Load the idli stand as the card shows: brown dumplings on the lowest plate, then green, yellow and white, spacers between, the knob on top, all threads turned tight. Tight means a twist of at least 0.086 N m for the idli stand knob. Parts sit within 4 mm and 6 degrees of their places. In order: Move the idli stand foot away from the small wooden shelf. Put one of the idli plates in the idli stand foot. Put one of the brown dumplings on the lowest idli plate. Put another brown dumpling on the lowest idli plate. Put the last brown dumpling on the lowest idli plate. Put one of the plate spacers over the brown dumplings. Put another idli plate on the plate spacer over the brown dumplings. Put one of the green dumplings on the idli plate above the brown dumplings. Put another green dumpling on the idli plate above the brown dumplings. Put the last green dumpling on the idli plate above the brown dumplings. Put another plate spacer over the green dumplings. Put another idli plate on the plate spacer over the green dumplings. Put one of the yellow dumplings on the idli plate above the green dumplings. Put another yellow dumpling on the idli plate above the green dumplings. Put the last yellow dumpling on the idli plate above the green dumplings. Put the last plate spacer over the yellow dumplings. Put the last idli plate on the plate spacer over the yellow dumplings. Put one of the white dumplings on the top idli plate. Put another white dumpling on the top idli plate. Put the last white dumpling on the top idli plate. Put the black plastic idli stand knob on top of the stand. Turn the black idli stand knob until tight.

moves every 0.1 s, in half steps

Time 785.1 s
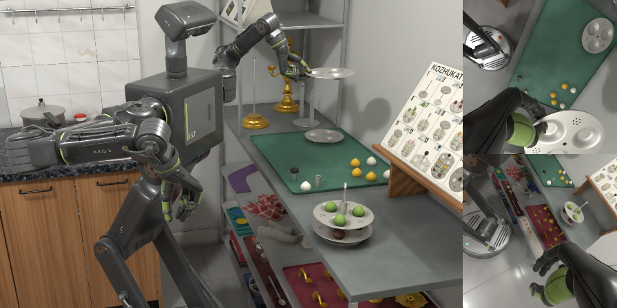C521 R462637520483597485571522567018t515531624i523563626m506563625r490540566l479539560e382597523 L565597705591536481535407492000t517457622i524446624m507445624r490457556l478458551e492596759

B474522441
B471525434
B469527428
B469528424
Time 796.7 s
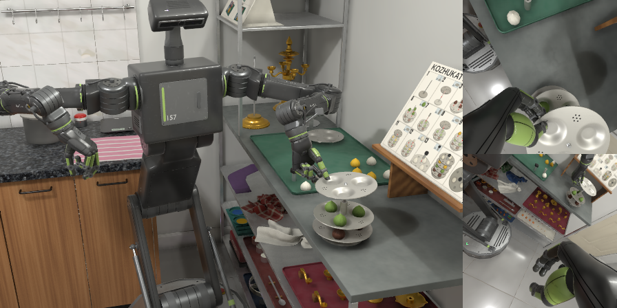C521 R391636582478597496596522516018t515531624i523563626m506563625r490540566l479539560e327597627 L565652601552543426510411455000t517456622i525445625m505447624r490457556l478458551e578616685

L506470498503504518500
L504472499504504516500
L502482499
L502490499499502503500
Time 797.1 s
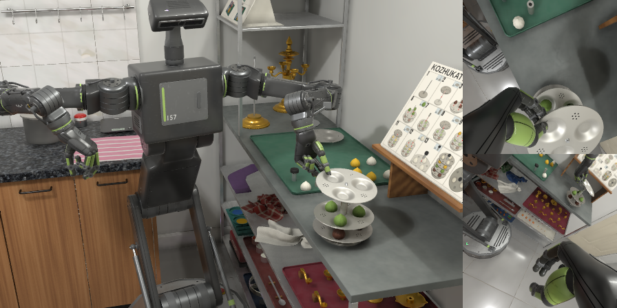C521 R391636582478597496596522516018t515531624i523563626m506563625r490540566l479539560e327597627 L565647600545550426518414452000t517457622i525445625m505446624r490457556l478458551e579613686

hold
hold
L502502506491502493500t500478488i496513494m500508496
L503508507482504488500
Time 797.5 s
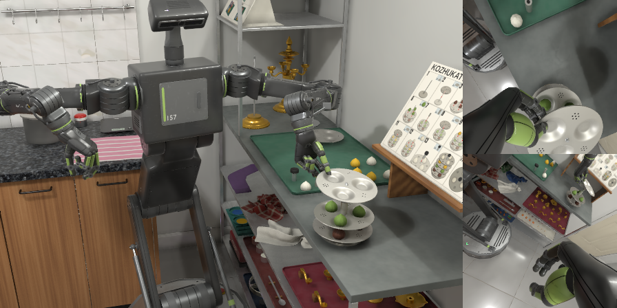C521 R391636581478597496596522516018t515531624i523563626m506563625r490540566l479539560e327597627 L565648601546546424515412456000t517457622i524445625m505446624r490457556l478458551e579613688

L504510509477504485500
L503508507478504487500
L502512506486504492500
L501518504
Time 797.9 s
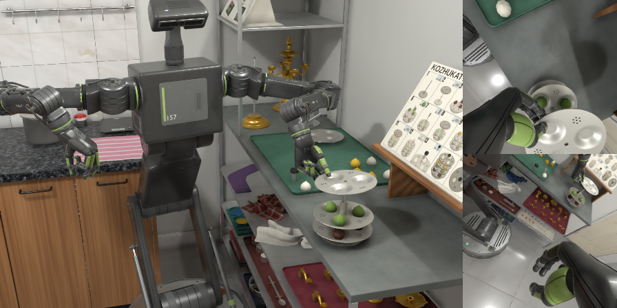C521 R391636582478597496596522516018t515531624i523563626m506563625r490540566l479539560e327597627 L566650601546533418508406466000t516457622i524446625m505446624r490457556l478458551e579615694

L500514500
L499504498
L499498498
L501498497
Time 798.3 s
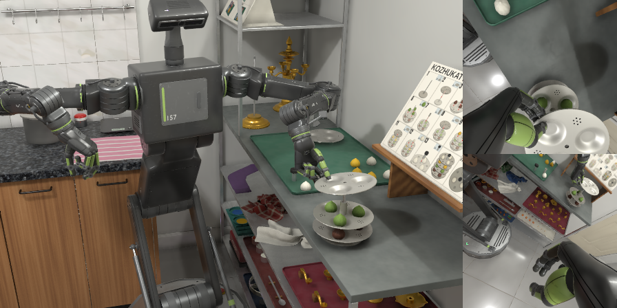C521 R391636581478597496596522516018t515531624i523563626m506563625r490540566l479539560e327597627 L566651600546533418508406466000t516457622i524446625m506446624r490457556l478458551e579616694

L500498496
L500498496
L495498498
L489498500
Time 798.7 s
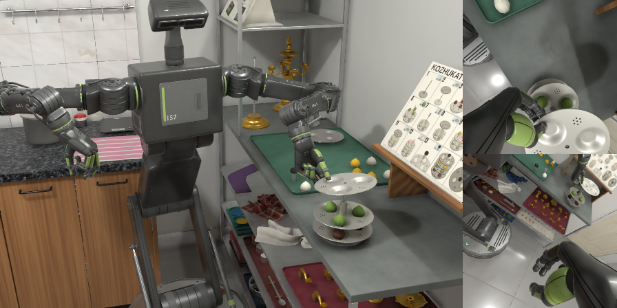C521 R391636581478597496596522516018t515531624i523563626m506563625r490540566l479539560e327597627 L565651599546534418508406466000t516457622i524446625m506446624r490457556l478458551e579616693

L490498502
L496498506
L499498509
L499498509
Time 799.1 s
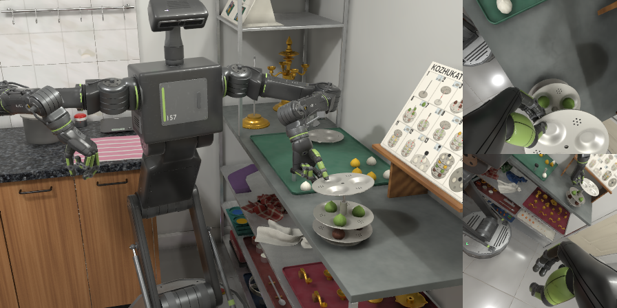C521 R391636581478597496596522516018t515531624i523563626m506563625r490540566l479539560e327597627 L564651600546534418508406466000t516457622i524446625m506446624r490457556l478458551e579616693

L499498509
L501498508
L505498507
L508498505
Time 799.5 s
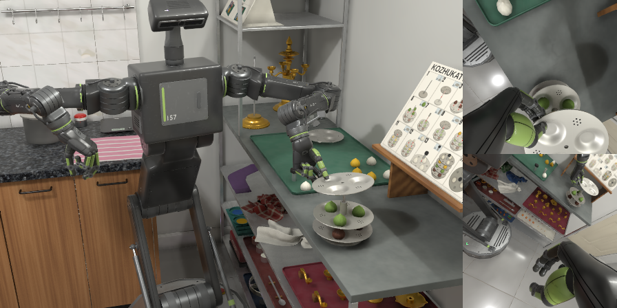C521 R391636581478597496596522516018t515531624i523563626m506563625r490540566l479539560e327597627 L565651601546534418508406466000t516457622i524446625m506446624r490457556l478458551e579616694

L507498502
L504498499
L500498496
L500498496
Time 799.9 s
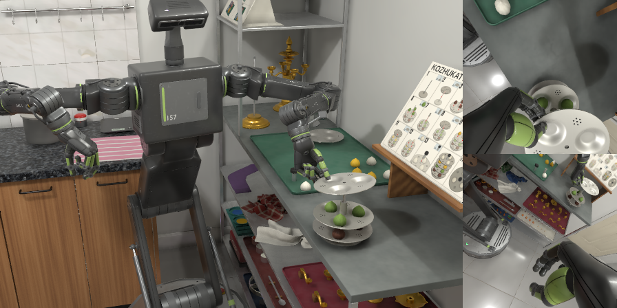C521 R391636581478597496596522516018t515531624i523563626m506563625r490540566l479539560e327597627 L566652600546534418508406466000t516457622i524446625m506446624r490457556l478458551e579616694

L500498496
L501498497
L497498499t502479489i497514494
L494498500
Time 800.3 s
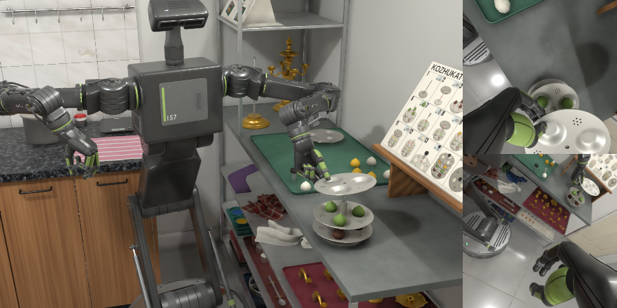C521 R391636581478597496596522516018t515531624i523563626m506563625r490540566l479539560e327597627 L565652599546533418508406466000t516457622i524446625m506446624r490457556l478458551e579616693

L494498502
L498498505
L499498509
L499498509
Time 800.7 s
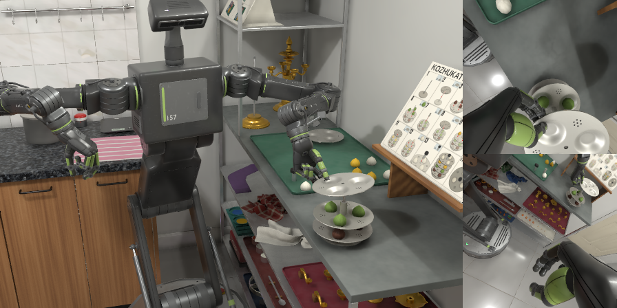C521 R391636581478597496596522516018t515531624i523563626m506563625r490540566l479539560e327597627 L565652600546534418508406466000t516457622i524446624m506446624r490457556l478458551e579616693

L499498509
L501500508
L501502504
L504506499
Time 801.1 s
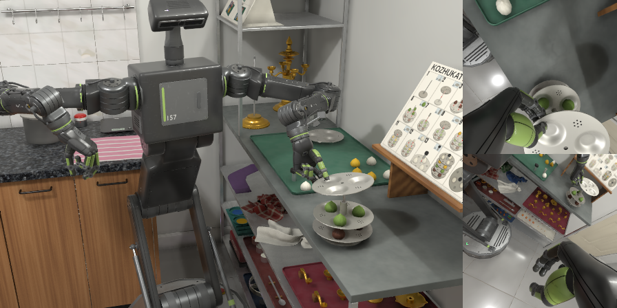C521 R391636581478597496596522516018t515531624i523563626m506563625r490540566l479539560e327597627 L565652601546533418508406466000t516457622i524446624m506446624r490457556l478458551e579616694

L503504497
hold
hold
hold
L500482504505496507500
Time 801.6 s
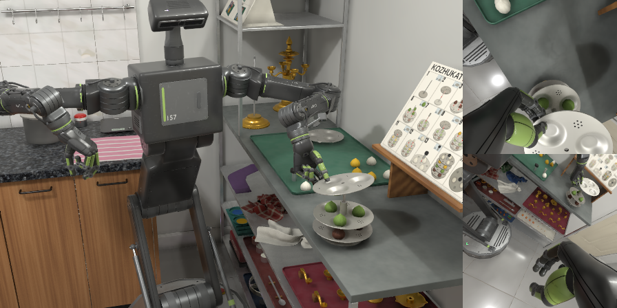C521 R391636581478597496596522516018t515531624i523563626m506563625r490540566l479539560e327597627 L565653600546533418508406466000t516457622i524446624m506446624r490457556l478458551e579617693

L500464504510492515500
L501450504512490521500
L500446504513490523500
L498450505512490521500
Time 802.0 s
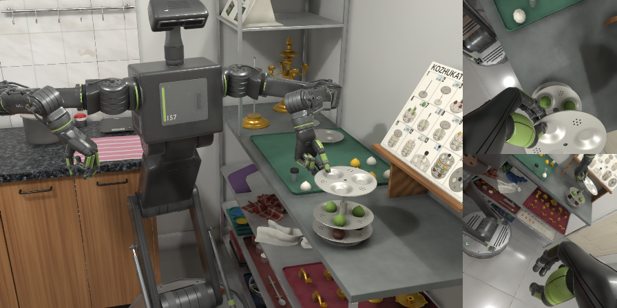C521 R391636581478597496596522516018t515531624i523563626m506563625r490540566l479539560e327597627 L565646601546545424521411460000t516457622i524446624m506446624r490457556l478458551e579613690

L498458505510492515500
L500474504505496509500
hold
hold
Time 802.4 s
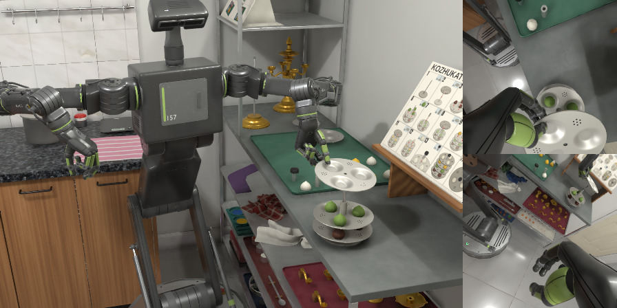C521 R391636581478597496596522516018t515531624i523563626m506563625r490540566l479539560e327597627 L565639602544555429532416455000t516457622i524446624m506445624r490457556l478458551e579611687

hold
hold
L501506504492500495500
L501516504486500491500
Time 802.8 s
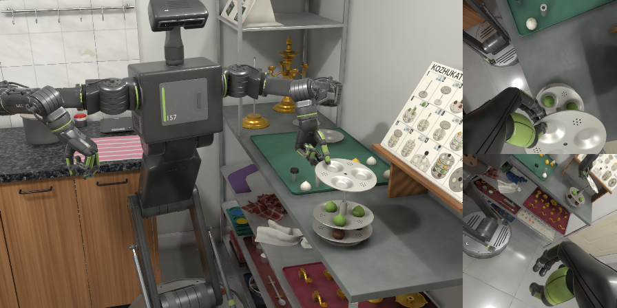C521 R391636581478597496596522516018t515531624i523563626m506563625r490540566l479539560e327597627 L565640602545553428530415457000t516457622i524446624m506446624r490457556l478458551e579611688

L502526506482500488500
L502532506482498486500
L500532504487500490500
L499526503t503478489
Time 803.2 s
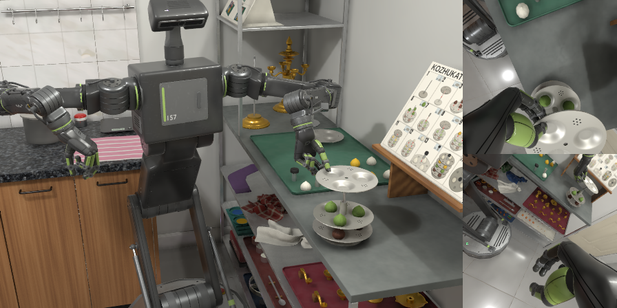C521 R391636582478597496596522516018t515531624i523563626m506563625r490540566l479539560e327597627 L566646602549540423523409467000t516457622i524446624m506445624r490457556l478458551e579614693

L501520502
L501516502
L501510502
L500506500
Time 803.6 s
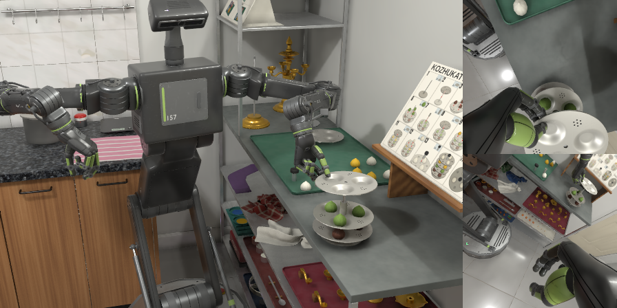C521 R391636581478597496596522516018t515531624i523563626m506563625r490540566l479539560e327597627 L566650602549540423523408467000t516457622i524446624m506446624r490457556l478458551e579615694

L500504500e499496496
L501504497e501492497
L501502497e499500498
L501504497e499504498
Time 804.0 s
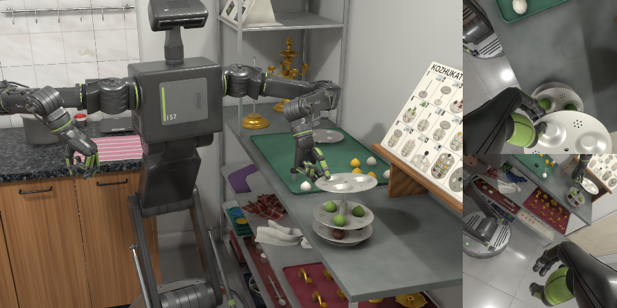C521 R391637582478597496596522516018t515531624i523563626m506563625r490540566l479539560e327597627 L566651601549540423523408467000t516457622i524446624m506446624r490457556l478458551e579615693

L501502497
L502504499
L501502502
L500504504i496514493
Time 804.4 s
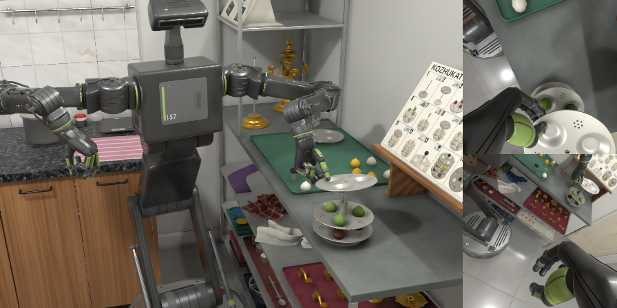C521 R391636582478597496596522516018t515531624i523563626m506563625r490540566l479539560e327596627 L566652601549540423523408467000t516457622i524446624m506446624r490457556l478458551e579615693

hold
L500500504
hold
hold
